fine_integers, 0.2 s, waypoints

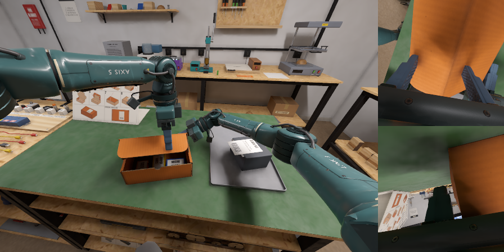R 614 -84 48, 9 88 -47, -100 10 0, 0. L 471 -42 176, -10 1 -99, 99 -10 -11, 74. Base. Camera 115 -21 472, 79 -20 -58, -24 -97 0
61447,-8388,4823,-14679,16179,8842,0,47122,-4206,17561,-22711,-20521,1072,7397,0,0,0

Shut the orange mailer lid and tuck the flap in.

61041,-8295,4695,-14710,16162,8865,41,47341,-4270,16967,-22973,-20941,451,7381,1,-5,-2
